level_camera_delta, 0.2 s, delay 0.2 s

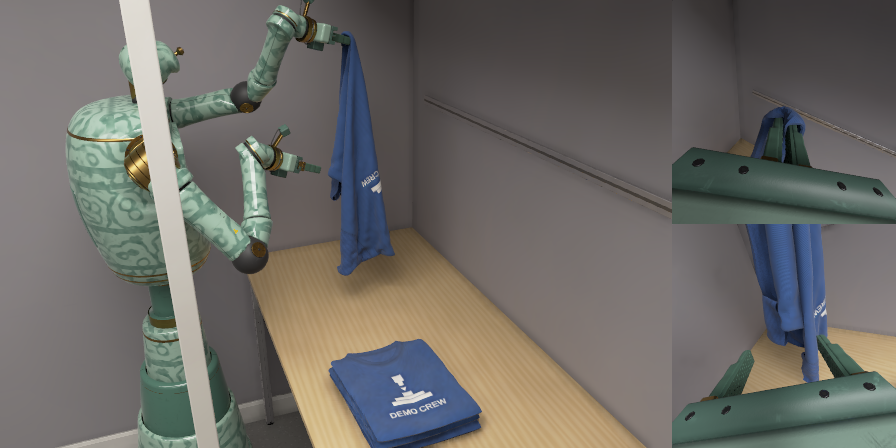R -117 576 1711, 61 42 67, 74 0 -67, 88. L 14 240 1808, 76 31 57, 60 0 -80, 6. Base. Camera 1072, -2 41 91, 100 4 0

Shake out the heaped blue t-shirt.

R504503507500508499467 L500500500500500500501 B500500500
